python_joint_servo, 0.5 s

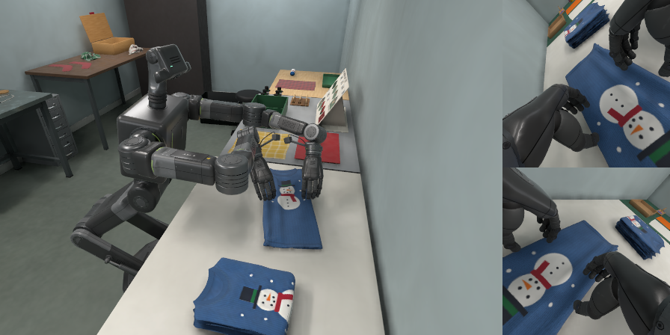R joints 101 18 -96 109 -113 113 -21, 477 -72 58, 17 11 -98, 39 -92 -3, 52, tips 15 14 124, 21 80 125, 4 80 125, -13 81 122, -28 83 109. L joints 95 3 -82 41 113 -71 -61, 619 -52 57, 0 0 -100, 6 100 0, 52, tips 14 -14 124, 21 -80 126, 4 -81 125, -12 -81 122, -28 -83 110. Torso joints 181. Base. Camera 511 -1007 747, -9 84 -53, 99 11 1
right.servo_j([1.770, 0.308, -1.675, 1.910, -1.971, 1.979, -0.367])
right.gripper.move(0.052)
right.move_thumb(0.015, 0.014, 0.124)
right.move_index(0.021, 0.080, 0.125)
right.move_middle(0.004, 0.080, 0.125)
right.move_ring(-0.013, 0.081, 0.122)
right.move_little(-0.028, 0.083, 0.109)
left.servo_j([1.657, 0.052, -1.435, 0.718, 1.967, -1.245, -1.062])
left.gripper.move(0.052)
left.move_thumb(0.014, -0.014, 0.124)
left.move_index(0.021, -0.080, 0.126)
left.move_middle(0.004, -0.081, 0.125)
left.move_ring(-0.012, -0.081, 0.122)
left.move_little(-0.028, -0.083, 0.110)
torso.move(0.181)
base.move(0.000, 0.000, 0.000)

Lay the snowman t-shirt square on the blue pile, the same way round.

right.servo_j([1.813, 0.281, -1.762, 1.888, -1.926, 1.902, -0.309])
right.move_middle(0.004, 0.081, 0.125)
left.servo_j([1.639, 0.049, -1.438, 0.711, 1.963, -1.234, -1.080])
left.move_thumb(0.015, -0.014, 0.124)
left.move_ring(-0.012, -0.080, 0.122)
torso.move(0.180)
